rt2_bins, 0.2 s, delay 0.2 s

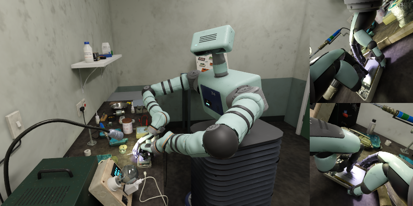R 506 22 766, 8 42 -90, 98 -19 0, 59, tips 12 4 105, 18 75 106, 4 76 105. L 512 50 771, 23 -23 -95, -66 68 -32, 0, tips 18 -37 68, 15 -38 104, 5 -37 63. Base. Camera 625 801 1303, -22 -92 -32, -97 25 -5

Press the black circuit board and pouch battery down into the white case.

0 128 128 128 128 128 128 115 128 128 128 128 128 128 128 128 128 128 128 125 128 128 128 253 128 128 128 128 128 128 128 128 128 128 128 128
